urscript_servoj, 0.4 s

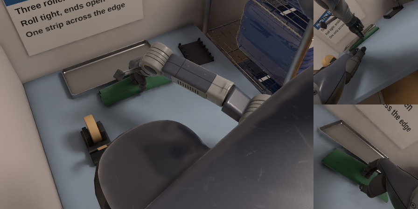R joints -26 38 -6 59 -17 -64 35, 604 30 880, 2 0 -100, 100 -1 2, 21, tips 15 29 124, 24 65 125, 6 65 124, -10 41 62, -22 40 58. L joints 14 -38 -34 108 -57 -28 45, 341 66 837, 31 0 -95, -95 0 -31, 28, tips 55 -104 75, 27 -144 97, 4 -150 106, -17 -145 97, -40 -123 85. Torso joints 660. Base. Camera -54 265 1643, 57 -25 -78, -44 -90 -3
servoj([-0.4495, 0.6631, -0.1074, 1.0252, -0.2946, -1.1231, 0.6158]) # right
rq_move(198) # right
set_thumb([0.015, 0.029, 0.124]) # right
set_index([0.024, 0.065, 0.125]) # right
set_middle([0.006, 0.065, 0.124]) # right
set_ring([-0.010, 0.041, 0.062]) # right
set_little([-0.022, 0.040, 0.058]) # right
servoj([0.2399, -0.6573, -0.5993, 1.8815, -1.0023, -0.4812, 0.7826]) # left
rq_move(181) # left
set_thumb([0.055, -0.104, 0.075]) # left
set_index([0.027, -0.144, 0.097]) # left
set_middle([0.004, -0.150, 0.106]) # left
set_ring([-0.017, -0.145, 0.097]) # left
set_little([-0.040, -0.123, 0.085]) # left
set_torso([0.660])
set_base([0.000, 0.000, 0.0000])

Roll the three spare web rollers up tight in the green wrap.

servoj([-0.4483, 0.7236, -0.0899, 1.0403, -0.2422, -1.2498, 0.5589]) # right
rq_move(190) # right
set_thumb([0.015, 0.030, 0.124]) # right
set_index([0.023, 0.067, 0.125]) # right
set_middle([0.006, 0.067, 0.125]) # right
set_ring([-0.010, 0.040, 0.065]) # right
set_little([-0.021, 0.039, 0.059]) # right
servoj([0.2392, -0.6597, -0.5984, 1.8830, -1.0033, -0.4795, 0.7835]) # left
set_thumb([0.056, -0.104, 0.075]) # left
set_index([0.027, -0.144, 0.096]) # left
set_middle([0.004, -0.153, 0.102]) # left
